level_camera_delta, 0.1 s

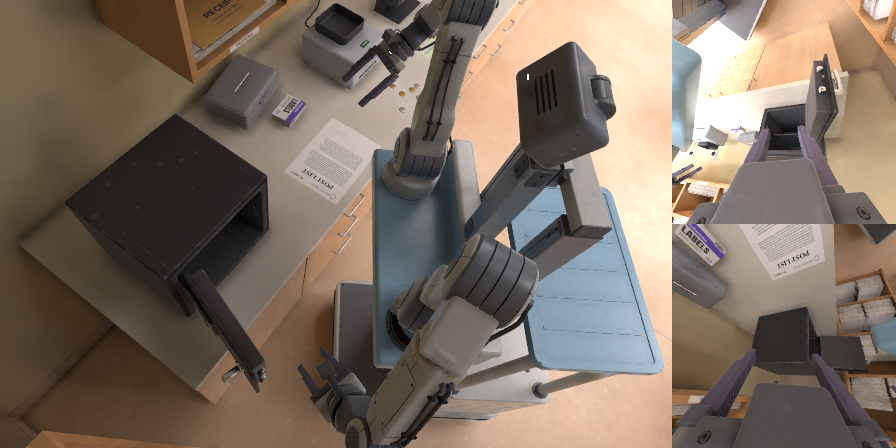R 150 859 852, -66 67 -34, 47 1 -88, 80. L 60 879 159, -31 76 58, -76 17 -62, 40. Camera 1235, 10 88 46, 99 -12 0

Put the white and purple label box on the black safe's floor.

R477544521519497491500 L485543484471538500500
